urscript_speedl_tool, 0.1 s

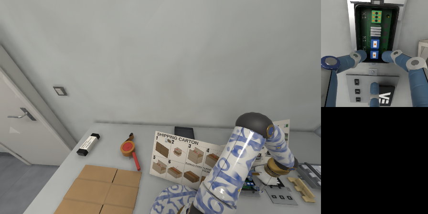R 549 729 242, -2 100 0, 51 1 86, 55, tips 0 -24 147, 18 12 147, -53 31 146. Base. Camera 1631, 0 60 80, 100 0 0

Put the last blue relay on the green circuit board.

speedl(in_tool([0.111, -0.057, -0.050, 0.21, 0.37, 0.01]), a=5)
rq_move(159)
set_thumb([0.000, 0.000, 0.000])
set_index([0.000, 0.000, 0.000])
set_middle([0.000, 0.000, 0.000])
set_base([0.000, 0.000, 0.00])
